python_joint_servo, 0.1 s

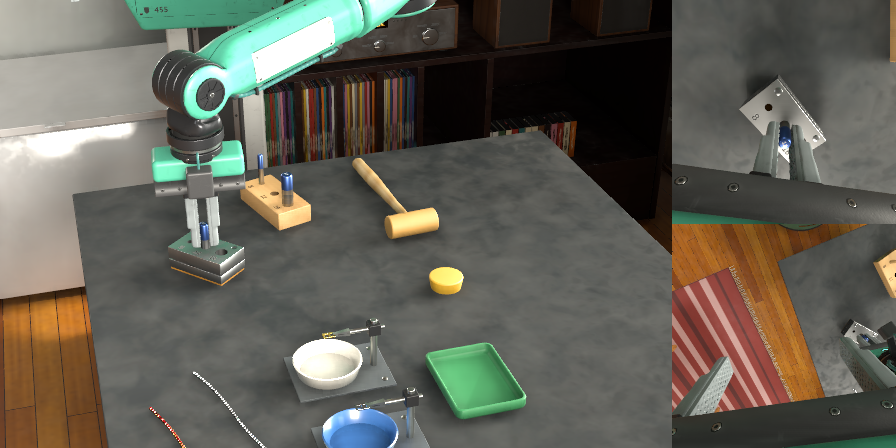R joints 122 41 -101 97 -65 97 -125, 567 -208 337, 0 0 -100, 0 100 0, 110. L joints 89 7 -98 60 -87 83 -123, 706 -5 52, -2 0 -100, -7 100 0, 11. Torso joints 566. Camera 1962 69 764, -87 7 -49, 9 100 -2
right.servo_j([2.138, 0.714, -1.768, 1.691, -1.131, 1.699, -2.178])
right.gripper.move(0.110)
left.servo_j([1.545, 0.117, -1.710, 1.046, -1.511, 1.446, -2.147])
left.gripper.move(0.011)
torso.move(0.566)

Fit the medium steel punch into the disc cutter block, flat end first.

right.servo_j([2.137, 0.714, -1.769, 1.689, -1.131, 1.699, -2.179])
left.servo_j([1.543, 0.115, -1.711, 1.043, -1.510, 1.447, -2.148])
left.gripper.move(0.000)
